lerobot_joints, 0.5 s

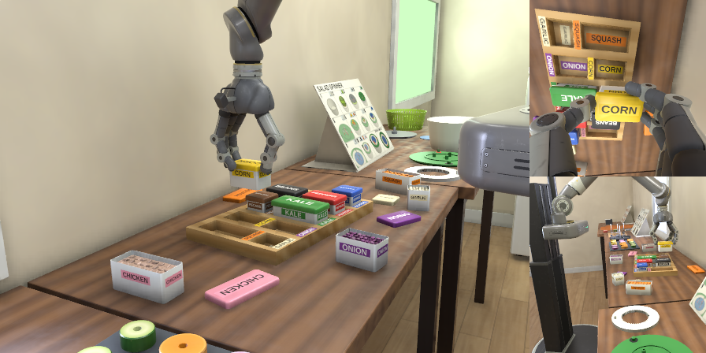R joints -27 43 -32 94 14 57 -40, 655 42 1001, 4 0 -100, 99 15 3, 79, tips 0 -48 175, 30 20 174, 0 54 178, -30 53 178. Torso joints 857. Base. Camera -97 770 1220, 67 -70 -24, -72 -69 -2
{"j1.pos": -27.0, "j2.pos": 43.4, "j3.pos": -31.8, "j4.pos": 94.3, "j5.pos": 13.7, "j6.pos": 56.6, "j7.pos": -39.9, "grip.pos": 52, "thumb_x.pos": 0.0, "thumb_y.pos": -47.8, "thumb_z.pos": 174.9, "index_x.pos": 30.3, "index_y.pos": 19.8, "index_z.pos": 173.8, "middle_x.pos": 0.0, "middle_y.pos": 54.2, "middle_z.pos": 178.2, "ring_x.pos": -30.3, "ring_y.pos": 53.1, "ring_z.pos": 178.3, "t1.pos": 856.7, "forward.pos": 0.0, "left.pos": 0.0, "turn_left.pos": 0.0}

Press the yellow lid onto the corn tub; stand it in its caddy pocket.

{"j1.pos": -32.0, "j2.pos": 43.1, "j3.pos": -31.5, "j4.pos": 98.0, "j5.pos": 15.3, "j6.pos": 53.8, "j7.pos": -33.6, "grip.pos": 42, "thumb_x.pos": 0.0, "thumb_y.pos": -5.5, "thumb_z.pos": 162.0, "index_x.pos": 30.3, "index_y.pos": 19.1, "index_z.pos": 173.1, "middle_x.pos": 0.0, "middle_y.pos": 21.1, "middle_z.pos": 173.2, "ring_x.pos": -30.3, "ring_y.pos": 20.9, "ring_z.pos": 173.2, "t1.pos": 856.7, "forward.pos": 0.0, "left.pos": 0.0, "turn_left.pos": 0.0}
